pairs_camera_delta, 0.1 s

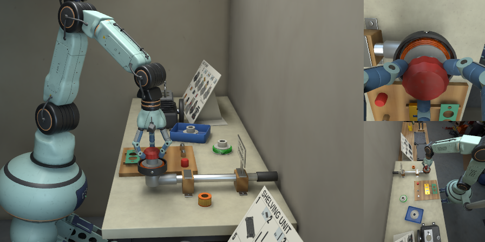R -95 101 1361, 0 95 33, -91 -14 40, 48, tips 0 -31 146, 28 18 146, -29 16 146. Base. Camera 673, -1 -95 -32

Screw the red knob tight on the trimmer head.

position x=+0 y=+0 z=+0 rotation rx=+0.0 ry=-4.1 rz=-1.4 grip=+5 thumb thumb_x=+0 thumb_y=-4 thumb_z=+0 index index_x=+3 index_y=+1 index_z=+0 middle middle_x=-3 middle_y=+1 middle_z=+0 | base forward=+0 left=+0 turn_left=+0.0
